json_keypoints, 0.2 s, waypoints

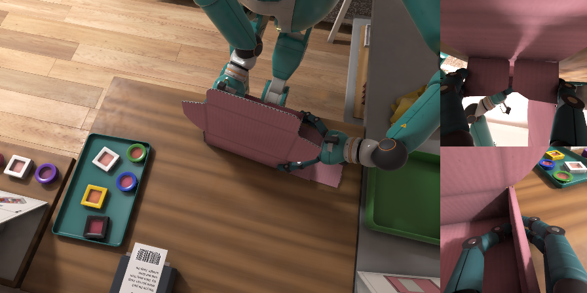R 484 33 25, 81 -4 -59, -3 -100 2, 8, tips 0 -11 143, 12 14 146, -12 15 146. L 434 247 41, 2 -83 -55, 100 3 -2, 126, tips 0 77 143, 12 -81 142, -12 -86 139. Base. Camera 822 241 817, -34 -19 -92, -46 89 -1
{"right": {"points": [386.6, 37.7, 94.8, 484.3, 47.2, 24.2, 483.3, 18.7, 24.9], "thumb": [0.0, -10.9, 143.3], "index": [11.5, 13.9, 146.2], "middle": [-11.5, 15.4, 145.8]}, "left": {"points": [432.5, 346.7, 107.2, 507.5, 249.1, 39.5, 361.5, 244.5, 42.2], "thumb": [0.0, 77.4, 143.4], "index": [11.5, -80.9, 142.2], "middle": [-11.5, -86.0, 139.2]}, "base": [0.0, 0.0, 0.000]}

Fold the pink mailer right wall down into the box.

{"right": {"points": [393.6, 34.9, 92.6, 491.0, 42.2, 22.2, 490.9, 22.2, 22.9], "thumb": [0.0, -2.1, 139.7], "index": [11.5, 4.1, 142.3], "middle": [-11.5, 6.8, 142.8]}, "left": {"points": [430.9, 346.2, 105.6, 507.1, 249.3, 38.3, 361.2, 243.1, 40.5], "thumb": [0.0, 58.4, 149.4], "index": [11.5, -59.4, 149.2], "middle": [-11.5, -68.5, 146.3]}, "base": [-0.1, 0.3, 0.000]}
